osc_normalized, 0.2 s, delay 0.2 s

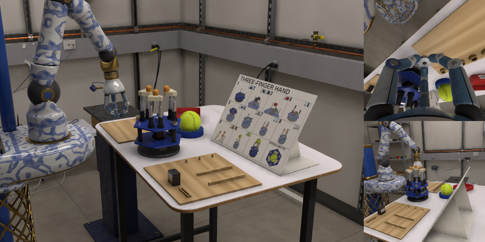R 360 115 116, 7 -8 -99, 93 36 4, 21, tips 0 -18 147, 17 10 147, -16 9 146. Base. Camera -172 -1566 650, 42 85 -31, 89 -45 -1

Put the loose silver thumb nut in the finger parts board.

[0.057, 0.142, -0.120, -0.005, -0.020, -0.238, 0.91, 0.000, 0.000, 0.000, 0.000, 0.000, 0.000, 0.000, 0.000, 0.000, 0.000, 0.000, 0.000]
